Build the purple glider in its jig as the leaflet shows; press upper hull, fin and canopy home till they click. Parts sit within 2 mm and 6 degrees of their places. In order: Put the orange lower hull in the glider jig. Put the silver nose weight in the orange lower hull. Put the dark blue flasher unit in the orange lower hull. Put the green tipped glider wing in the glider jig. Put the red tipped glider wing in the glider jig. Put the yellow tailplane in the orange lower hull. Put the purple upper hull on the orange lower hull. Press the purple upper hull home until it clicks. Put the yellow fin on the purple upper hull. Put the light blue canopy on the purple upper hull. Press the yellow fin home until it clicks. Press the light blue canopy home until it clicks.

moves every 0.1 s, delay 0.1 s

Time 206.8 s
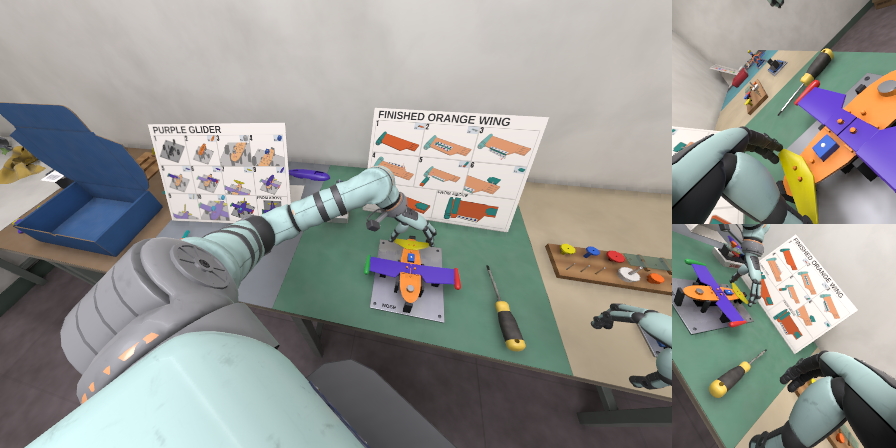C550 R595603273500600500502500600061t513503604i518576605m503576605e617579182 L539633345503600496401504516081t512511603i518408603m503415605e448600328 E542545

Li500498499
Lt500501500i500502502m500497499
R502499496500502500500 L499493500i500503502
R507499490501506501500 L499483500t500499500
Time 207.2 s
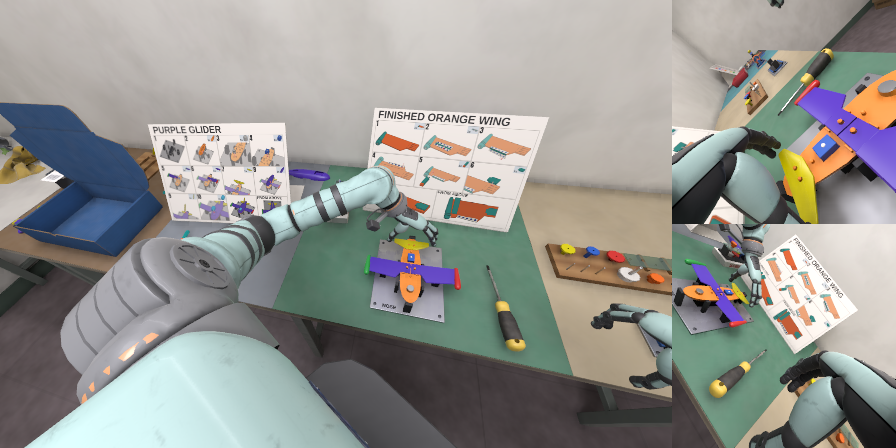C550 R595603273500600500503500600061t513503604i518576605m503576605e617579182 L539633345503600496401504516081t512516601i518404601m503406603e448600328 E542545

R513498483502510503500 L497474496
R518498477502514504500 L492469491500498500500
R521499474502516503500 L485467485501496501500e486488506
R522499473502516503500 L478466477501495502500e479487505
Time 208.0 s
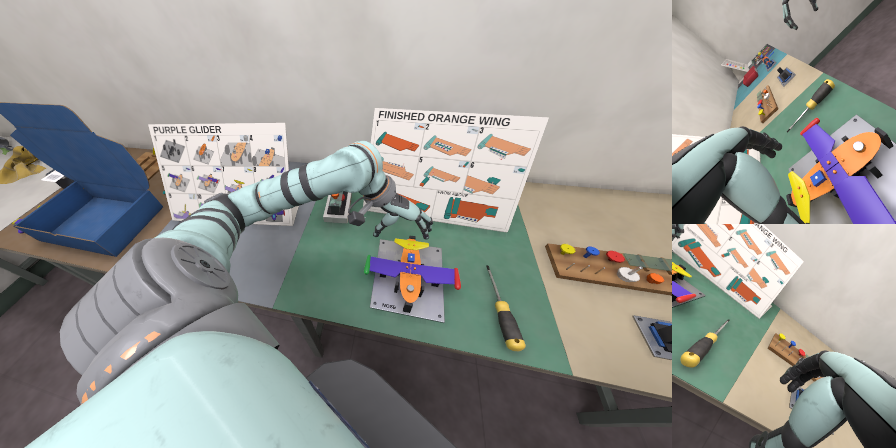C550 R612603254491599508544497590061t513503604i518576605m503576605e611573158 L527608333501600500400501505081t513514601i518407602m503406603e435589334 E542545

R522499473502517503500 L490487489
R522499473502517503500
R522499474501516504500e486497480 L498498499
R521499474501516504500
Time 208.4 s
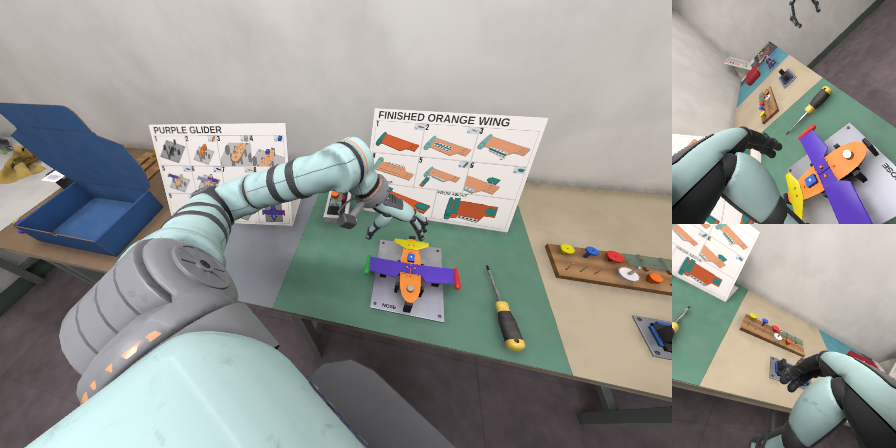C550 R622603243488598514565497576061t513503604i518576605m503576605e605568147 L523604329500600500400500502081t513514601i518407602m503406603e431584335 E542545

R520499474502517503500
R520499475502516503500
R517499478501514503500
R513499484501510502500
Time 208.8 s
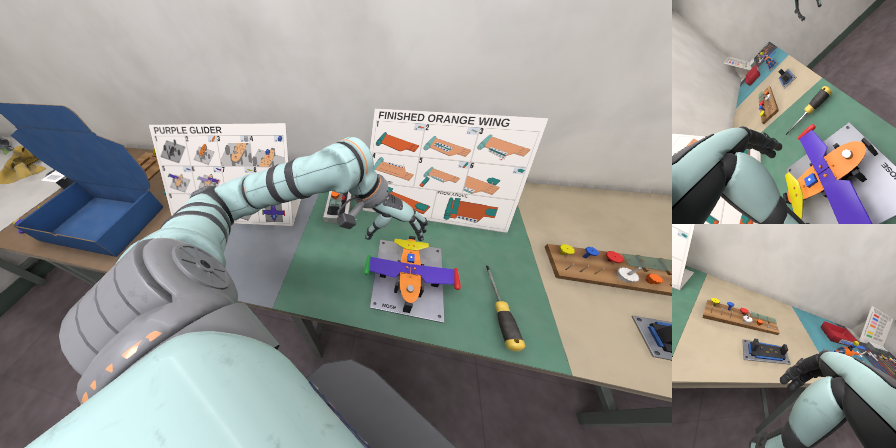C550 R631603233486597520582500558061t513503604i518576605m503576605e599568139 L523604329500600500400500502081t513514601i518407602m503406603e431584335 E542545

R507499490501506501500
hold
R500498499
hold
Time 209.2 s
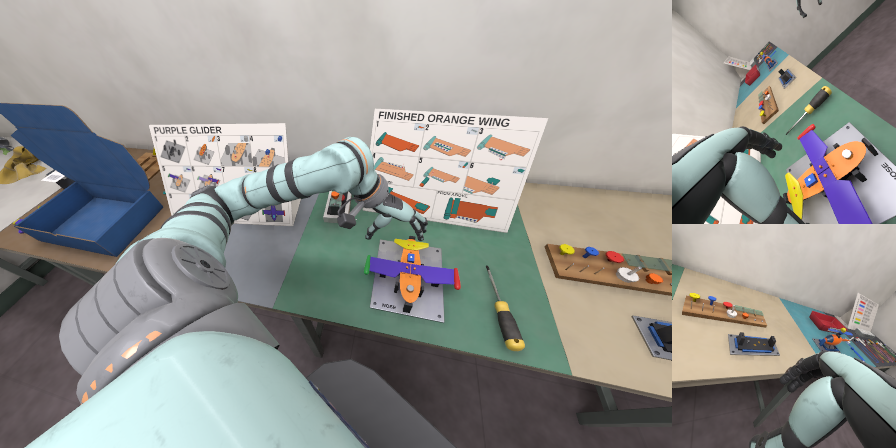C550 R634603229486596522586501551061t513503604i518576605m503576605e596569137 L523604329500600500400500502081t513514601i518407602m503406603e431584335 E542545

hold
B500501502
B500502509
B499505520
B499508530
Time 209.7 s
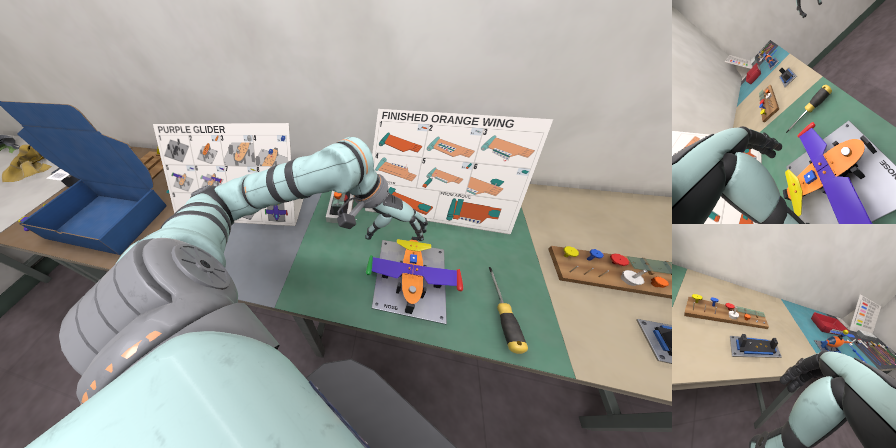C550 R634603229486596522586501551061t513503604i518576605m503576605e595568136 L523604329500600500400500502081t513514601i518407602m503406603e432584335 E542545

B499511540
B499513549
B498515556
B497516563
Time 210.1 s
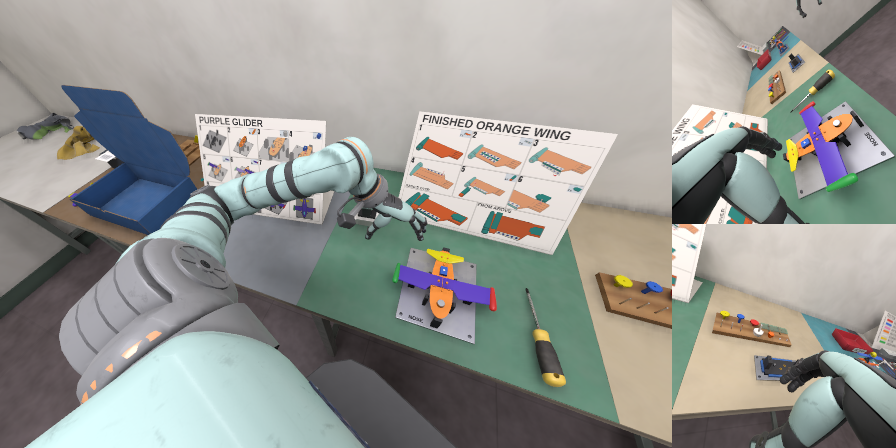C550 R634603229486596522586501551061t513503604i518576605m503576605e595568134 L523604329500600500400500502081t513514601i518407602m503406603e434584336 E542545

B497518569
B497519573
B497520577
B497521578
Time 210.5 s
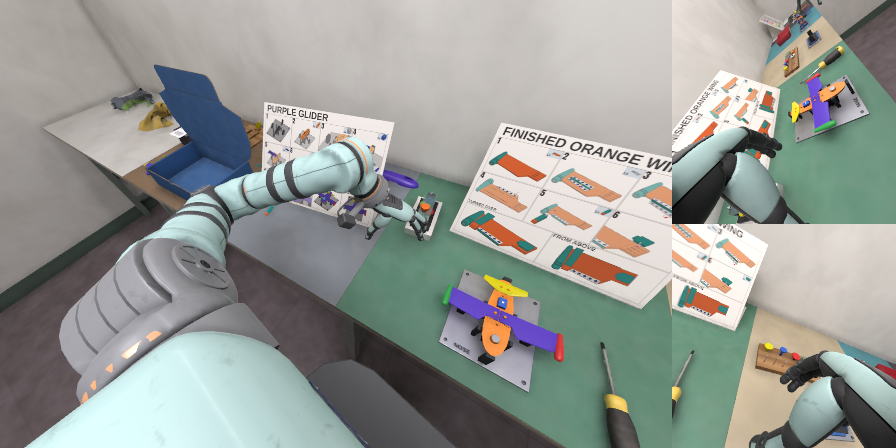C550 R634603229486596522586501551061t513503604i518576605m503576605e594568134 L523604329500600500400500502081t513514601i518407602m503406603e435584336 E542545

B497521579
B496520578
B496520575
B497519571
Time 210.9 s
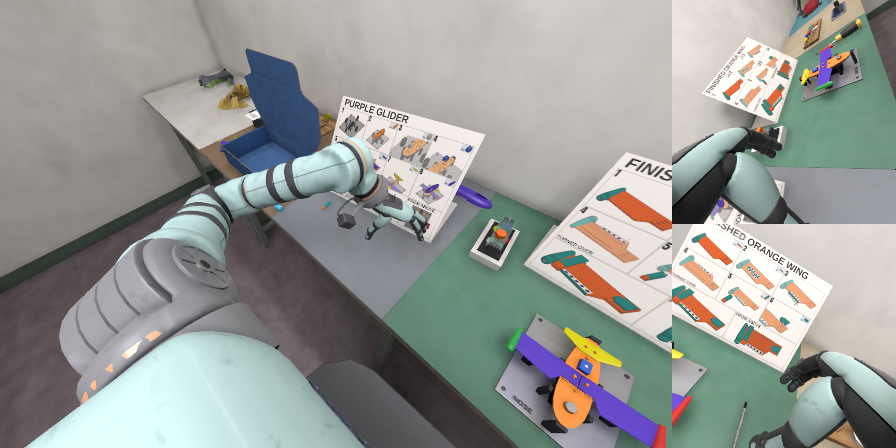C550 R634603229486596522586501551061t513503604i518576605m503576605e595568133 L523604329500600499400500502081t513514601i518407602m503406603e435584335 E542545

B498517566
B498515560
B498514552
B498512544
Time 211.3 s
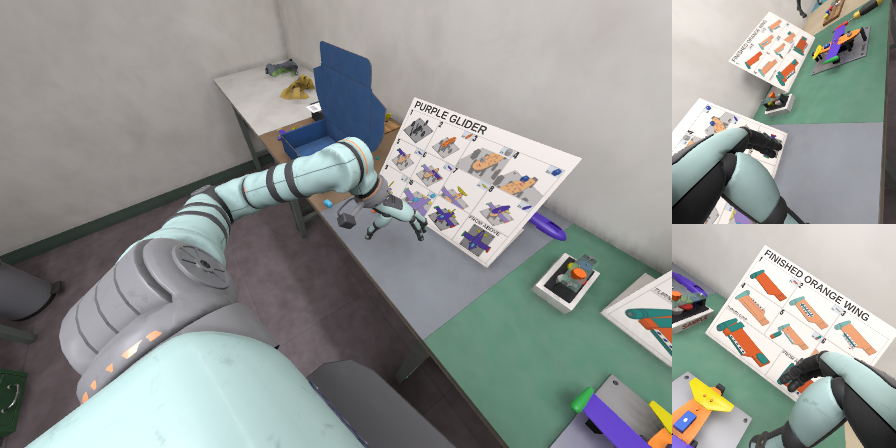C550 R634603229486596522586501551061t513503604i518576605m503576605e595568134 L523605329500600499400500502081t513514601i518407602m503406603e434584335 E542545

B499509535
B499506525
B500504514
B500502507
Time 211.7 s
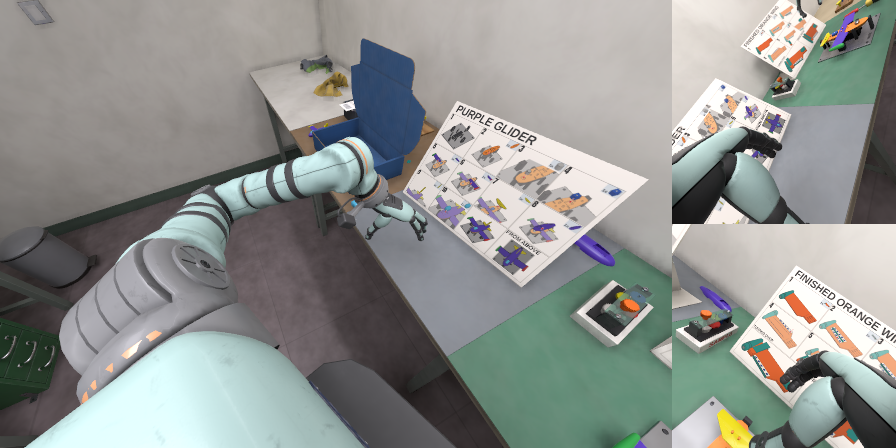C550 R635603229486597522586501551061t513503604i518576605m503576605e597568136 L523604329500600499400500502081t513514601i518407602m503406603e432584335 E542545

B502503512
B505507526
B508512542
B510515555
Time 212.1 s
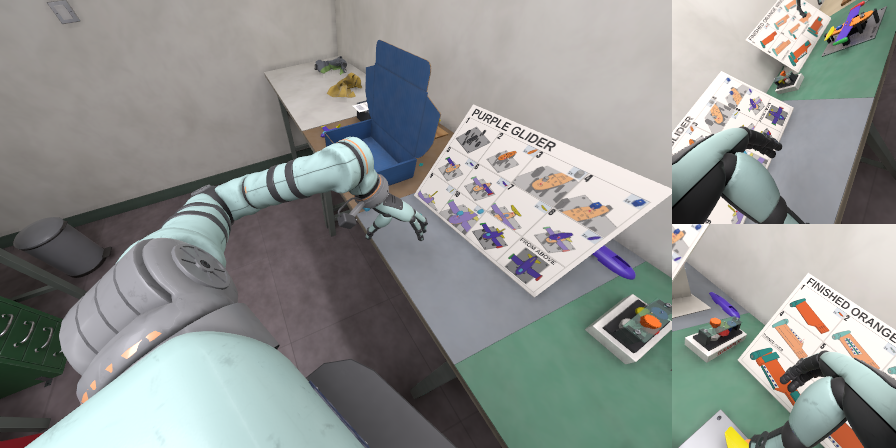C550 R634604230486596523586501551061t513503604i518576605m503576605e594569136 L523604330500600500400500502081t513514601i518407602m503406603e433584337 E542545

B511517564
B511519567
B511519565
B510516559
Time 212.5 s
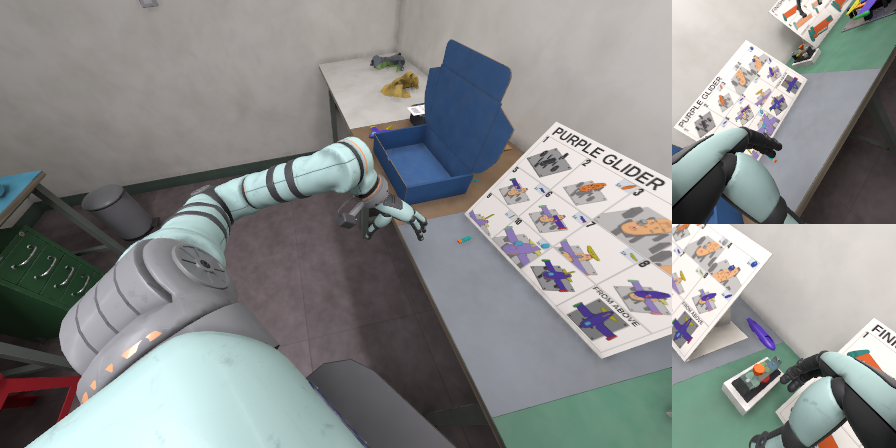C550 R634603229486596522586501551061t513503604i518576605m503576605e594568133 L523605329500600499400500502081t513514601i518407602m503406603e434584335 E542545

B508513549
B506509535
B503505518
hold
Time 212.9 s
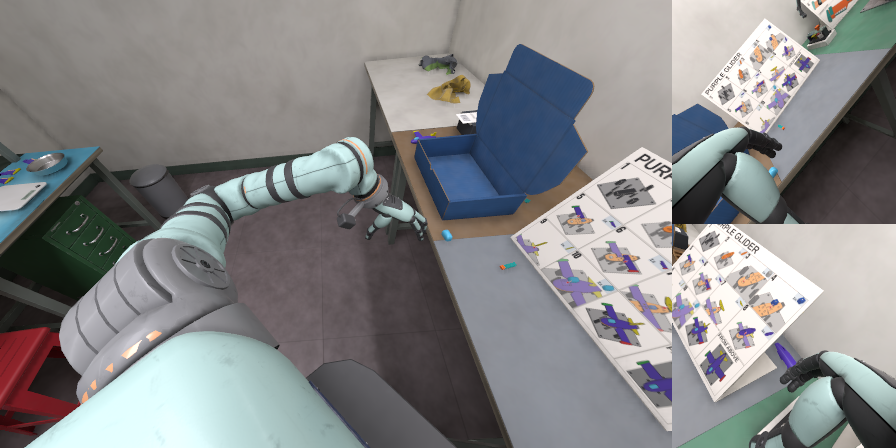C550 R634603229486597522586501551061t513503604i518576605m503576605e596568135 L523605328500600499400500502081t513514601i518407602m503406603e432584334 E542545

hold
hold
L500499500
hold
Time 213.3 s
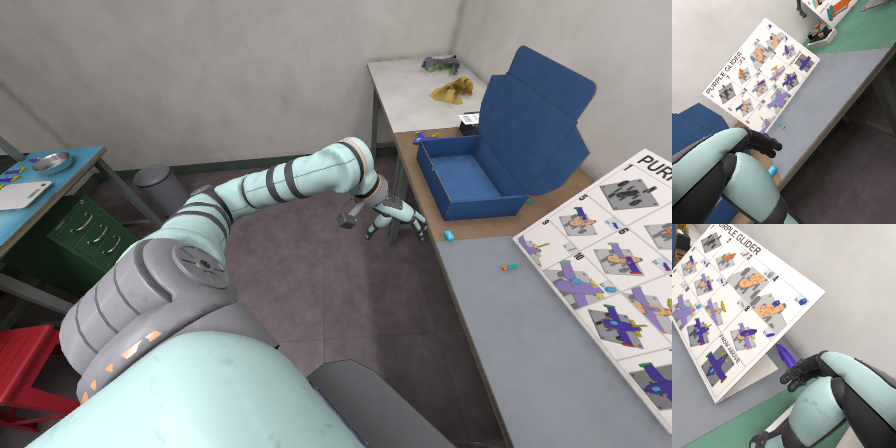C550 R634603229486596522586501551061t513503604i518576605m503576605e596568138 L523604329500600500400500502081t513514601i518407602m503406603e431584335 E542545

hold
hold
hold
E497500
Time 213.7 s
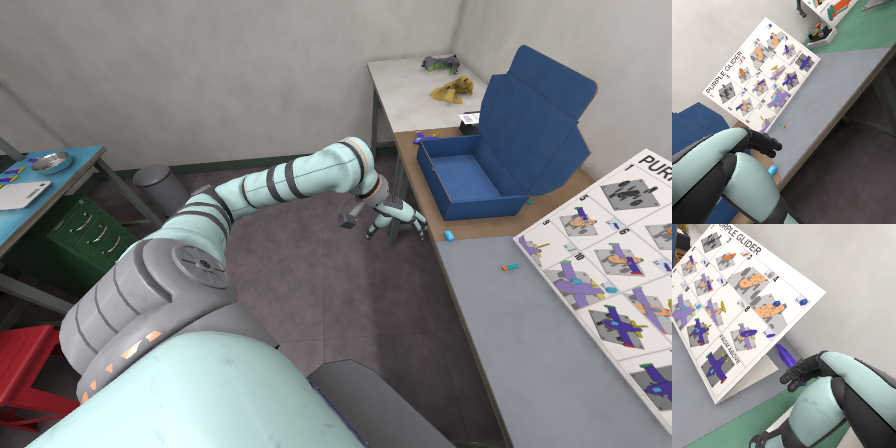C550 R634603229486596522586501551061t513503604i518576605m503576605e596568137 L523604329500600499400500502081t513514601i518407602m503406603e431584335 E542545

E483501
E457501
E425501
E394501
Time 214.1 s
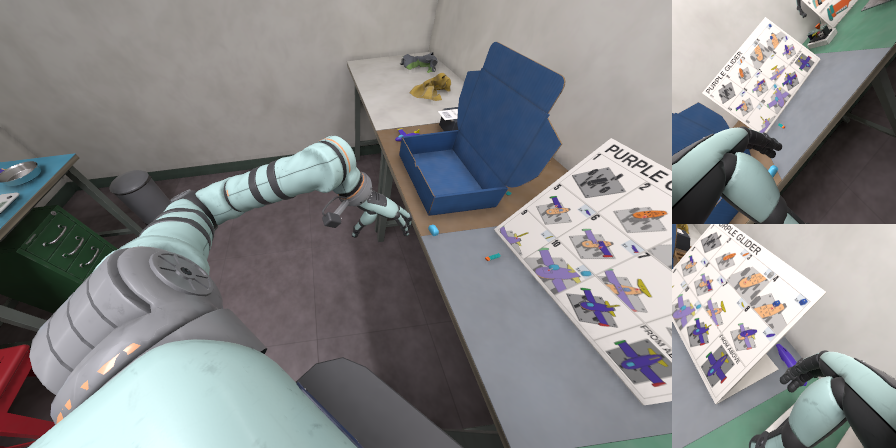C551 R634603243484596521580501560061t513503604i518576605m503576605e606568148 L513604331500600500400500492081t513514601i518407602m503406603e421584327 E536546

E369501
E353501
E348501
E354501
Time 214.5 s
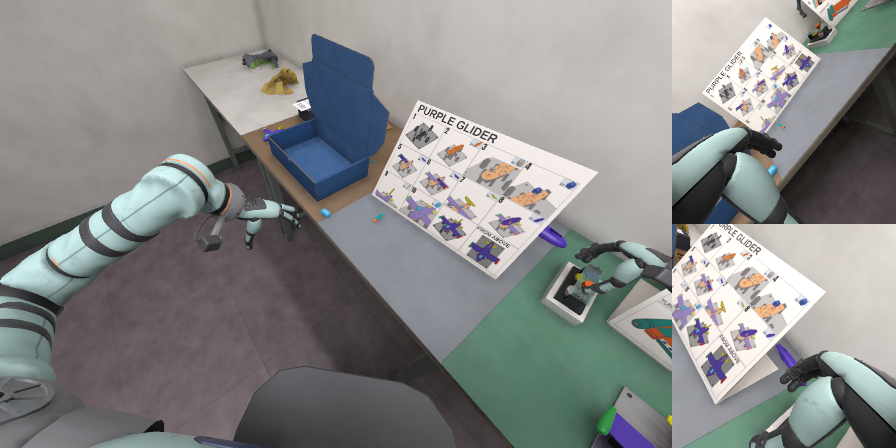C552 R607603313475596509535501593061t513503604i518576605m503576605e634568217 L458604322500600500420500440081t513514601i518407602m503406603e382583269 E504546

E369501
E394500
E426500
hold
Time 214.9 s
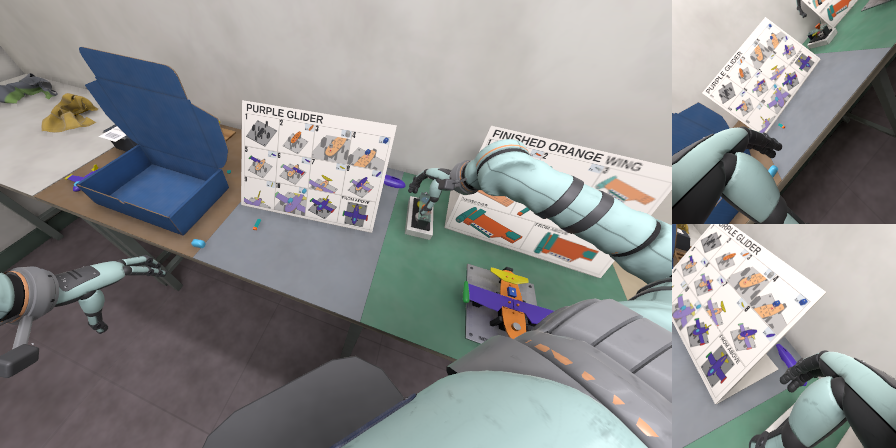C551 R548603356474596494481501598061t513503604i518576605m503576605e622568288 L416604286500600500463500407081t513514601i518407602m503406603e379584201 E472546

hold
hold
hold
hold
hold
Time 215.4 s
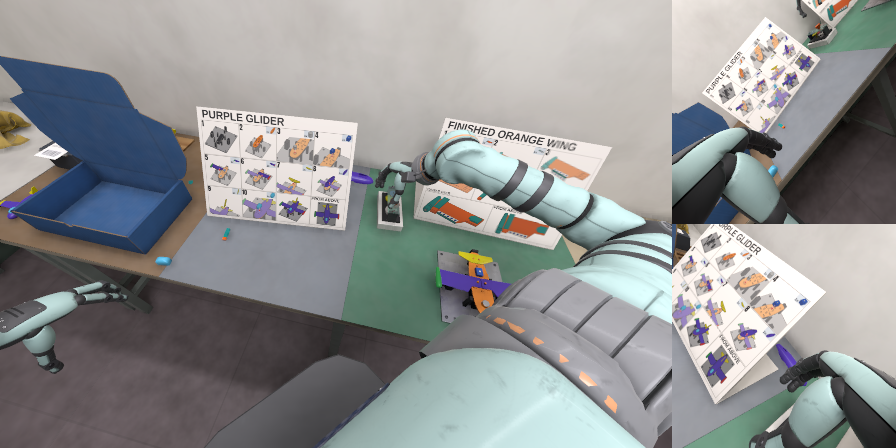C551 R536603360475596492472501596061t513503604i518576605m503576605e616568300 L412604277500600500473500404081t513514601i518407602m503406603e383584189 E466546

hold
R504500511500503500500
R509502523500505500500
R513503533500507500500
R515504540501509500500
